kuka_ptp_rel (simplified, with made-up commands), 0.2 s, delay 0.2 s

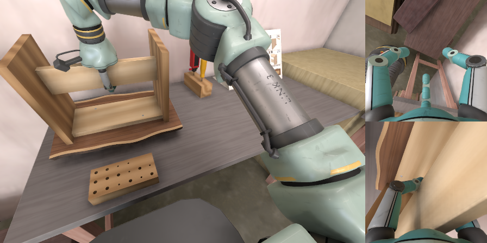R joints 120 3 -100 62 -107 107 -155, 598 22 1064, 26 0 -97, 97 -3 26, 0, tips 0 -11 145, 5 0 145, -4 0 146. L joints 125 72 -117 37 -136 128 -29, 367 750 961, -2 2 -100, 59 81 0, 75, tips 0 45 146, 39 -23 146, -39 -23 146. Torso joints 248. Base. Head -22 41. Camera 110 -27 1292, 70 -29 -66, -38 -93 1

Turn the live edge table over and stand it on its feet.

R: PTP_REL {A1 0.53, A2 2.38, A3 1.14, A4 10.72, A5 -6.00, A6 -2.36, A7 9.46}
R: GRIP(50.4)
L: PTP_REL {A1 -0.04, A2 -0.05, A3 0.00, A4 -0.14, A5 0.04, A6 -0.02, A7 -0.08}
L: GRIP(74.4)
